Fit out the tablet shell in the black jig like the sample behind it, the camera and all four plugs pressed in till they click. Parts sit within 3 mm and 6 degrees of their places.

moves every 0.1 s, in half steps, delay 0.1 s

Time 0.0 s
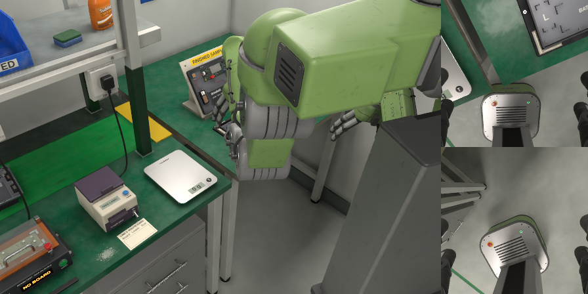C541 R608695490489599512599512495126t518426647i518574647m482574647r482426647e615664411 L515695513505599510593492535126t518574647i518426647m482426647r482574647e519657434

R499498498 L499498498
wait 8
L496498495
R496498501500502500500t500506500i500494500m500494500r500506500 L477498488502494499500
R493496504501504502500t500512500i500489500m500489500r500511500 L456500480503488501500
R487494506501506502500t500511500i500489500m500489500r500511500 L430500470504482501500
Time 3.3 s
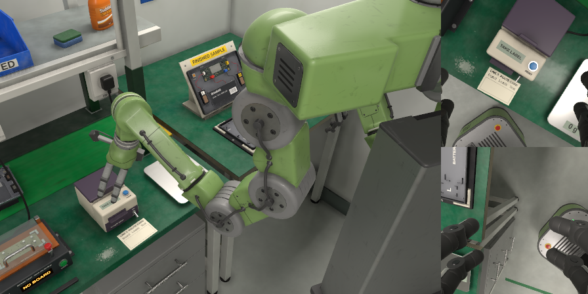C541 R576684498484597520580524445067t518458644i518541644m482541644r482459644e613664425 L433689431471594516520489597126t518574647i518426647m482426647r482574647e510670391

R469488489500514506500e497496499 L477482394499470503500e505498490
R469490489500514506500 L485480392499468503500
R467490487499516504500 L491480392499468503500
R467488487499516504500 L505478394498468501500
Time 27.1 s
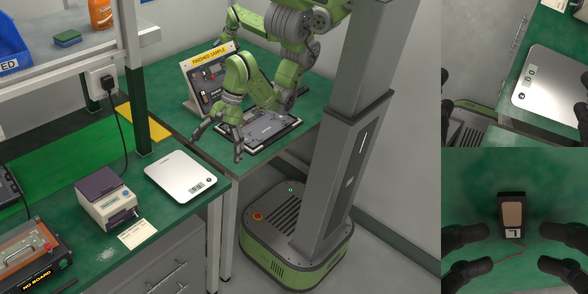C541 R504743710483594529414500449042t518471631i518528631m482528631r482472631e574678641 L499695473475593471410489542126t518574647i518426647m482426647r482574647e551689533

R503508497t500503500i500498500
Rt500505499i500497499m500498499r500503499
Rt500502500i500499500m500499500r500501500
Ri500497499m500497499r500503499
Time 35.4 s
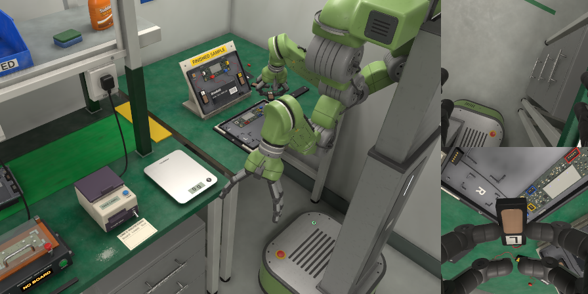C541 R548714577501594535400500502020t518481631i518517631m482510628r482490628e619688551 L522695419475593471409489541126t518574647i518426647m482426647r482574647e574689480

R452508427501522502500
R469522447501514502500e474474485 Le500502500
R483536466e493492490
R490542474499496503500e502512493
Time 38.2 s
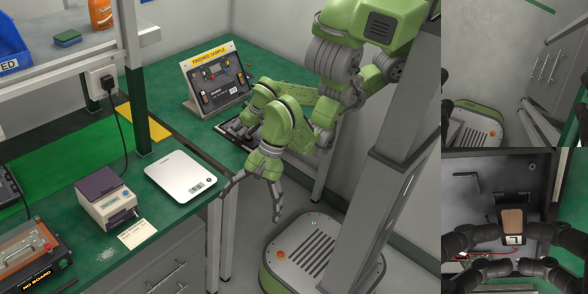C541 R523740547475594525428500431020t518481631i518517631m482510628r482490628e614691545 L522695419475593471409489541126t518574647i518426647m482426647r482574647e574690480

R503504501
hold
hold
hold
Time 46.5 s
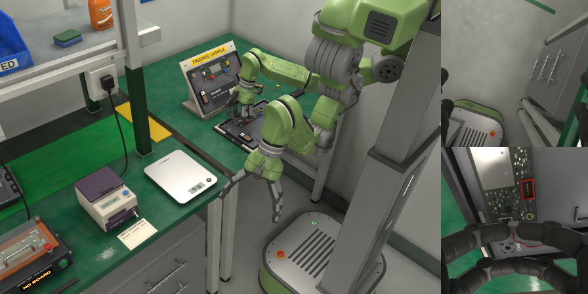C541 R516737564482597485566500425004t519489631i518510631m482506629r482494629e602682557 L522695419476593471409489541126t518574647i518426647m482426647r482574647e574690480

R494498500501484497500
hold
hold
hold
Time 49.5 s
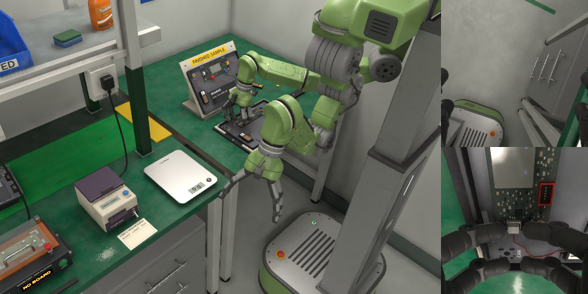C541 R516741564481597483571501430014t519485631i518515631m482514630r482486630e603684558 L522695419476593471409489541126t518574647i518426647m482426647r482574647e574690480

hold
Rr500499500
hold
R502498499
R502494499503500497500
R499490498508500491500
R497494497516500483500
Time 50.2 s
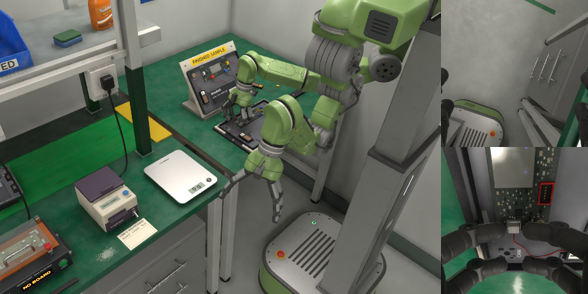C541 R515741564483597484571501430014t519485631i518515631m482515631r482485631e601682558 L522695419475593471409489541126t518574647i518426647m482426647r482574647e574690480

R496500495522500476500
R499500496521500479500
R499500496514500485500
R501500497508500491500
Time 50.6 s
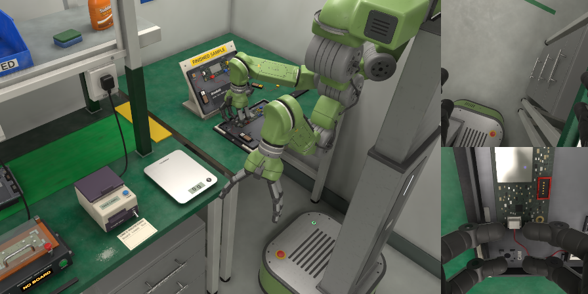C541 R515741563497600497571500430014t519485631i518515631m482515631r482485631e593677555 L522695419476593471409489541126t518574647i518426647m482426647r482574647e574690480

hold
hold
hold
Rt500503500i500497500m500497500r500503500
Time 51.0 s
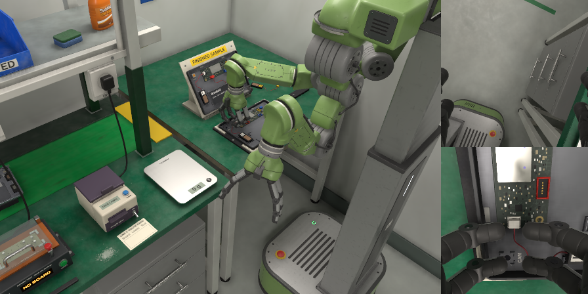C541 R515741563500600500571500430014t519485631i518515631m482515631r482485631e592677555 L522695419475593471409489541126t518574647i518426647m482426647r482574647e574690480

Rt500506500i500495500m500495500r500505500
Ri500495500m500495500r500505500
Rt500504500i500495500m500495500r500505500
Rt500504500i500495500m500495500r500505500
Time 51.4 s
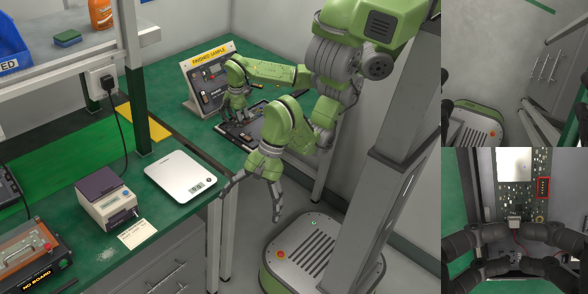C541 R515741563500600500571500430004t519490631i518511631m482510631r482490631e592677555 L522695419476593471409489541126t518574647i518426647m482426647r482574647e574690480

Rt500504500i500495500m500495500r500505500
Rt500504500i500496500m500496500r500504500
R504506501t500503498i500495497m500495497r500505497
R505514503t500504497i500492496m500493496r500507496
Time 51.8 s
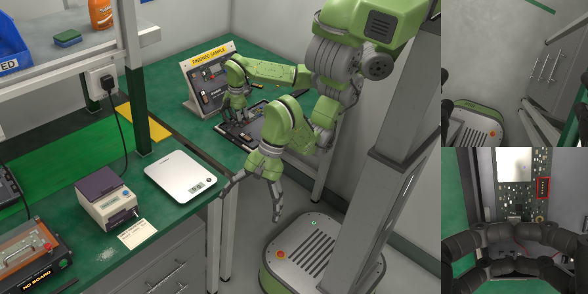C541 R515741563500600500571500430000t519494632i518507632m482507631r482493631e592677555 L522695419476593471409489541126t518574647i518426647m482426647r482574647e574690480

R505518503t500502498i500495498m500495498r500505498
R504520501i500496498m500496498r500504498
R506528500t500506496i500489494m500489493r500511493
R508534500t500511494i500483490m500482488r500518488
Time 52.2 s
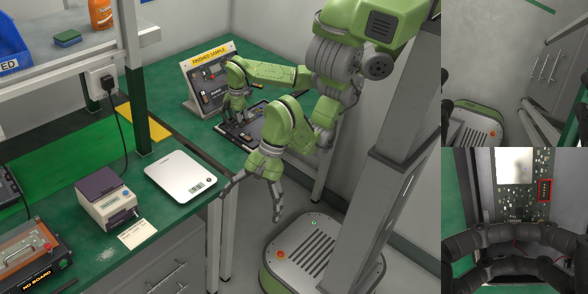C541 R515743564499600500571501430000t519494629i518506629m482506631r482494631e592677555 L522695419475593471409489541126t518574647i518426647m482426647r482574647e574690480

Rt500512493i500480488m500480485r500520485
R508528500
R506510498i500481490
R503490497
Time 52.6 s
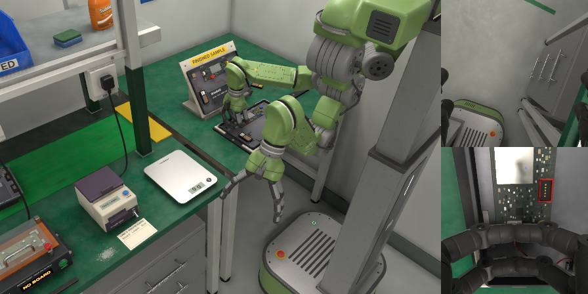C541 R515743564499600501571501430000t519495627i518506627m482506631r482494631e592677555 L523695419475593471409488541126t518574647i518426647m482426647r482574647e574690480

R499474496i500481489
R497464497
R501474496t500512492i500481487
R504488499
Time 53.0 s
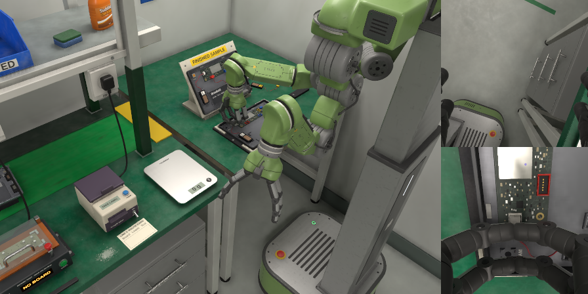C541 R514738563500600500571500430000t519495629i518505629m482506631r482494631e591676555 L522695419476593471409489541126t518574647i518426647m482426647r482574647e574690480

hold
hold
R503506501500502500500
R505512503t500510493i500484489m500482487r500518487
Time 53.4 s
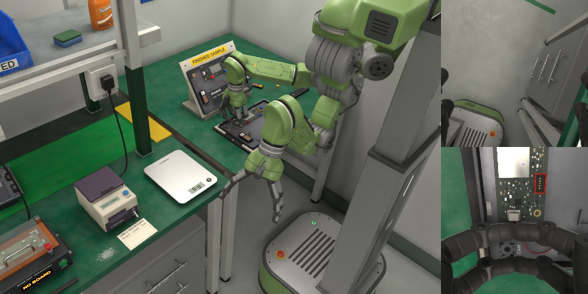C541 R514738563500600500571500430000t519495629i518505629m482506631r482494631e591676555 L522695419476593471409489541126t518574647i518426647m482426647r482574647e574690480

R505516503t500506496i500490494m500488492r500512492
R505516503t500501499i500496498m500494497r500506497
R505516503t499499499i500500499m500498498r500502498
R505518503t499499499i500500499
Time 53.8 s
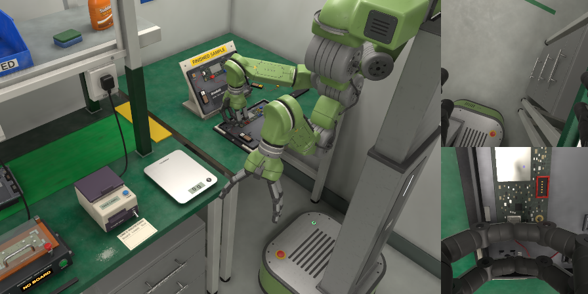C541 R515741563500600500570500429000t519494630i518505630m482506631r482494631e592677555 L522695419475593471409489541126t518574647i518426647m482426647r482574647e574690480

R504522501t500500499
R506526500t500503499i500495498m500494496r500506496
R508532500t500508496i500488494m500487491r500513491
R508540500499500498500t500512494i500482490m500481486r500519486
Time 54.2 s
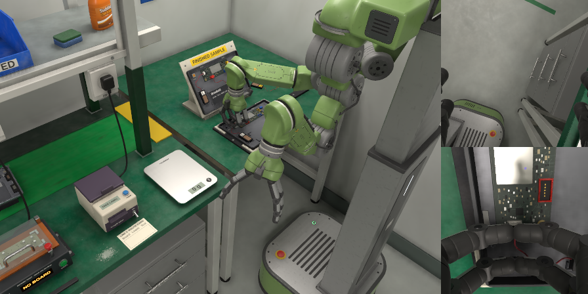C541 R515743564499600500570501429000t518494627i518506626m482506630r482494630e592678555 L522695419475593471409489541126t518574647i518426647m482426647r482574647e574690480

R510538499
R511534501t500511497i500482493r500519487
R508516500m500480487
R505492496
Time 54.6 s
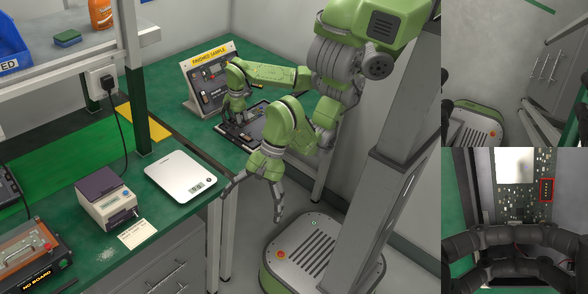C541 R515744564499600501570502429000t518495626i518506626m482506630r482494630e591678555 L523695419475593471409488541126t518574647i518426647m482426647r482574647e574690480

R501476496t500512495i500481490r500520486
R497464497m500480486
R499470498t500513492
R504486499
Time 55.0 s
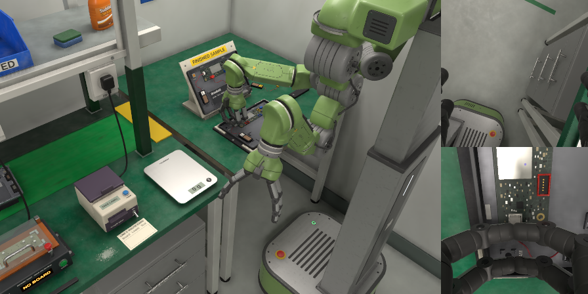C541 R514739563500600500570500429000t518495630i518505630m482505630r482494630e591676555 L522695419476593471409489541126t518574647i518426647m482426647r482574647e574690480

hold
hold
R506480505501506502500t500512492r500520486
R512462511503514503500t500505494i500489491m500488490r500512490
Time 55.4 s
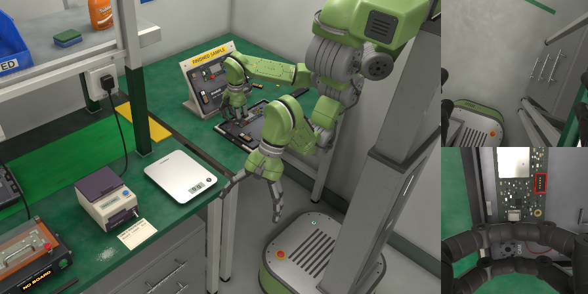C541 R514738563500600500570500429000t518495630i518505630m482505630r482494630e592676555 L522695419476593471409489541126t518574647i518426647m482426647r482574647e574690480

R522468524506532505500t500493500i500504498m500503497r500497497
R532486536506548506500t500485501i500515501m500514500r500487500
R537496543505556511500t500485502i500517502m500515501r500485501
R537498545506556513500t500491501r500489502
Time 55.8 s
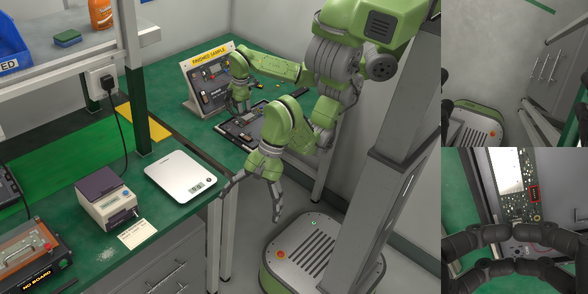C541 R519732569496600504548506413012t518485630i518512629m482512629r482488629e599679556 L522695419475593471409489541126t518574647i518426647m482426647r482574647e574690480

R537500545506556513500i500505501m500505501
R537500545504556513500i500501500
R537500543502556514500t500501500
R537500543502556514500
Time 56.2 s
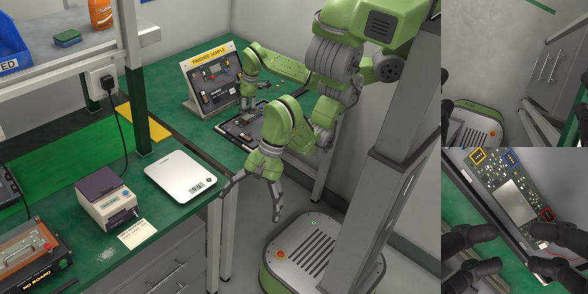C541 R526732579489599511508512401026t518479631i518521631m482520631r482480630e609685556 L522695419476593471409489541126t518574647i518426647m482426647r482574647e574690480

R537500543501556516500
R539500544502556518500t500501500i500499500m500499500
R539502544500556519500e545516496
R537500543500554519500e541512498
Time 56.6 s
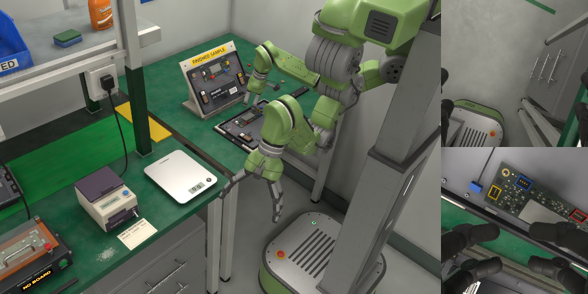C541 R534732588482597517465510407024t518480631i518520631m482520631r482480630e618689556 L522695419476593471409489541126t518574647i518426647m482426647r482574647e574690480

R533500540497550518500
R530500537497546516500
R523500526500534513500
R516500516500520508500
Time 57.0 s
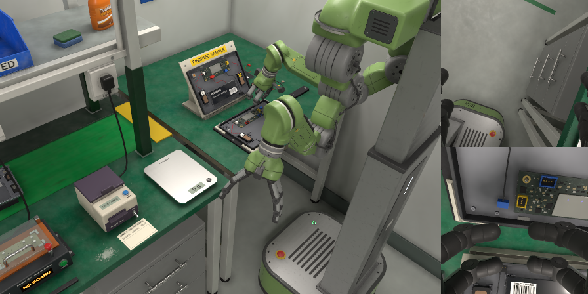C541 R540732597477595523434502425023t518481631i518520630m482519631r482480630e625692556 L522695419475593471409489541126t518574647i518426647m482426647r482574647e574690480

R509500508499510504500
hold
hold
hold
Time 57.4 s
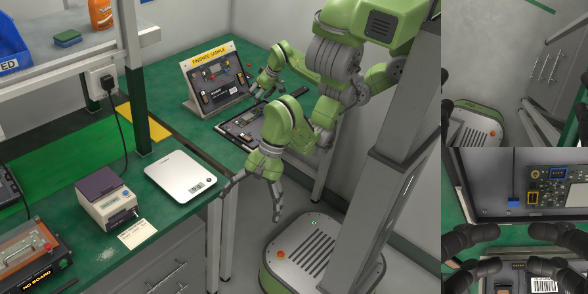C541 R541732598476594524429500429023t518481631i518520630m482519631r482480630e626692555 L522695419475593471409489541126t518574647i518426647m482426647r482574647e574690480

R503518497503500501500t500501499i500498499m500498499r500501499
R503536497506500505500t500503498i500494498m500494498r500505498
R504536499t500501500i500498500m500498500r500502500
R502526499t500503499i500495498m500495498r500505498
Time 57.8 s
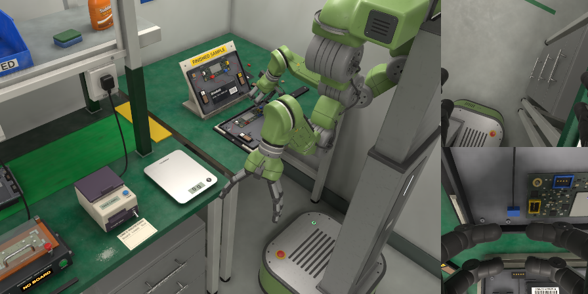C541 R542738598474593526429500429018t518483630i518516629m482516629r482483629e628694554 L522695419475593471409489541126t518574647i518426647m482426647r482574647e574690480

R502520499t500499501i500502501m500502501r500499501
R502518499t500499501
R502512499r500498502
hold
